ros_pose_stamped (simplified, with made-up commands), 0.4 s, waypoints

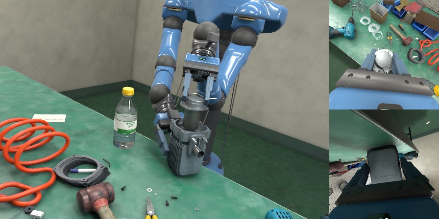R 676 361 52, 39 81 -43, -90 44 0, 89. L 691 389 226, 63 40 -67, 54 -84 0, 47. Camera 1227 715 420, -73 -58 -36, -65 75 13
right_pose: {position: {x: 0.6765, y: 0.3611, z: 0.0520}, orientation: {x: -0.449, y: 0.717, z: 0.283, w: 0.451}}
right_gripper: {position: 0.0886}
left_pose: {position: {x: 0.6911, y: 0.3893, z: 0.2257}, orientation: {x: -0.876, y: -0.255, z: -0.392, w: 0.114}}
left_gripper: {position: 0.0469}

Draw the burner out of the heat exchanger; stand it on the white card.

right_pose: {position: {x: 0.6763, y: 0.3610, z: 0.0521}, orientation: {x: -0.450, y: 0.718, z: 0.282, w: 0.451}}
right_gripper: {position: 0.0790}
left_pose: {position: {x: 0.6907, y: 0.3898, z: 0.2491}, orientation: {x: -0.876, y: -0.255, z: -0.393, w: 0.114}}
left_gripper: {position: 0.0373}
